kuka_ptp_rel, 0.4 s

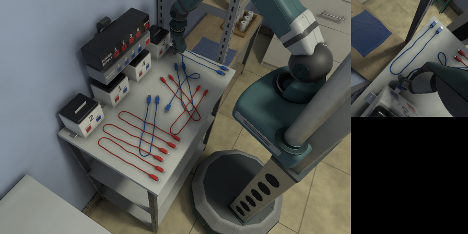R joints -7 52 93 32 169, 630 66 36, 61 20 -76, -72 -25 -65, 0, tips 48 56 113, 20 48 121, 5 40 64. Torso joints 714. Base. Camera -109 656 841, 42 -38 -82, -61 -79 5

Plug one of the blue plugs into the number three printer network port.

PTP_REL {A1 -0.34, A2 1.45, A3 -2.96, A4 1.48, A5 0.24}
